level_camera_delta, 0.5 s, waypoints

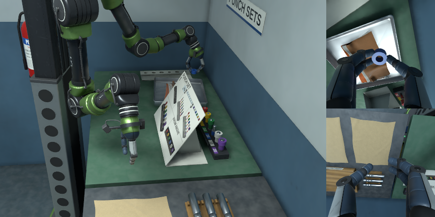R -78 699 842, 0 100 0, -29 0 96, 34, tips 0 -26 146, 12 25 147, -12 25 147. L 229 843 1842, 0 100 0, 92 1 -38, 25, tips 0 20 145, 12 -21 146, -12 -21 147. Base. Camera 1798, 2 52 85, 100 -4 0

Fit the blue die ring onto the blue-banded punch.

R500500500500500500501t500500500i500500500m500500500 L520490362500574500485t500489497i500508498m500511497 B500500500
